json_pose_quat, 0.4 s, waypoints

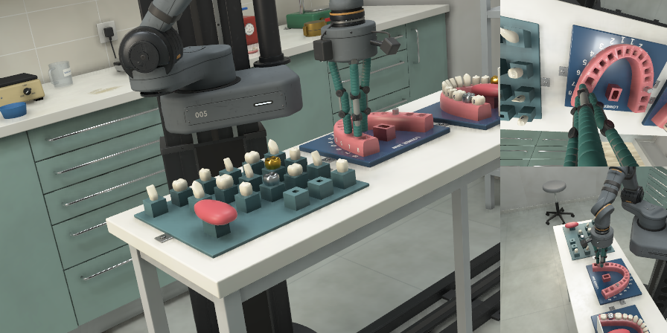R 283 263 26, 0 -1 -100, -99 15 0, 19. Base. Camera 1458 -62 390, -94 9 -32, 14 98 -14
{"arm": {"position": [0.283, 0.263, 0.026], "rotation": [0.005, 0.650, -0.760, 0.002], "gripper": 0.019}, "base": [0.000, 0.000, 0.000]}

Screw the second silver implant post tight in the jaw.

{"arm": {"rotation": [0.005, 0.900, -0.436, 0.001]}}
